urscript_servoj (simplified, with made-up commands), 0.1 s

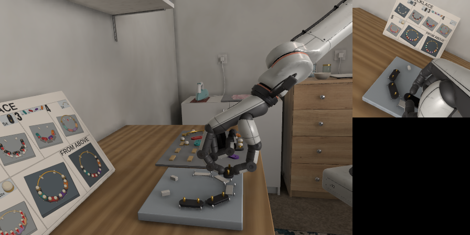R joints -12 -3 122 -38 31 55, 606 92 64, 10 19 -98, 91 -42 1, 7, tips 25 45 155, 25 84 157, 9 64 90, -14 60 80, -31 60 72. Torso joints 343. Base. Camera 812 626 334, -17 -96 -22, -98 18 -6
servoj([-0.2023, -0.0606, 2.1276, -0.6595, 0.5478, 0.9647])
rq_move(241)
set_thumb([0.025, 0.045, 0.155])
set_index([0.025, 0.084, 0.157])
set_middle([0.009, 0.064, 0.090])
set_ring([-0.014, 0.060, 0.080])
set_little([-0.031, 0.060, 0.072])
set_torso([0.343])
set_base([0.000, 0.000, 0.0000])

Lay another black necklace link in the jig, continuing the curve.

servoj([-0.2194, -0.0284, 2.1405, -0.6916, 0.5010, 1.0487])
rq_move(255)
set_thumb([0.025, 0.053, 0.152])
set_index([0.026, 0.077, 0.154])
set_base([0.000, 0.000, 0.0002])
